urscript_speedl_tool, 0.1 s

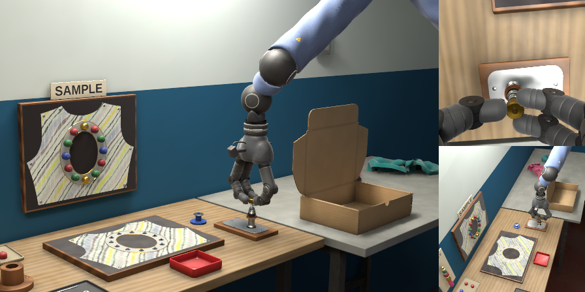R 93 446 1551, 0 100 0, -59 0 81, 7, tips 0 -16 158, 15 14 160, -15 12 159. Camera 526, 0 19 98, 100 -2 0

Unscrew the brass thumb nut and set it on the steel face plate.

speedl(in_tool([0.004, -0.002, -0.020, 0.00, 0.00, 0.00]), a=5)
rq_move(255)
set_thumb([0.000, 0.000, 0.000])
set_index([0.000, 0.000, 0.000])
set_middle([0.000, 0.000, 0.000])
